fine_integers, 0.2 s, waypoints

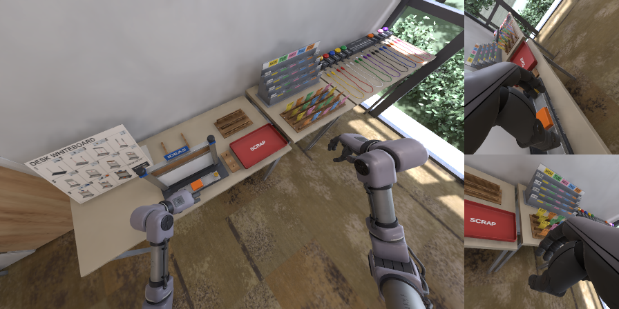R 501 -400 347, 0 0 -100, 100 0 0, 33, tips 15 23 124, 23 70 125, 5 71 125, -11 40 66, -27 37 59. L 346 198 157, 21 11 -97, -50 86 -1, 72, tips 15 -3 124, 24 -90 125, 5 -90 125, -11 -40 66, -27 -38 59. Base. Head 0 63. Camera 223 0 885, 45 0 -89, 0 -100 0
50067,-39955,34696,22198,22226,18,3287,1485,2286,12415,2258,7037,12518,500,7110,12473,-1131,4009,6597,-2700,3736,5909,34640,19835,15672,-7614,28108,723,7183,1463,-321,12436,2443,-9001,12528,500,-9007,12550,-1133,-4038,6592,-2704,-3756,5920,0,0,0,-3,10997

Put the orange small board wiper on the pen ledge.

done
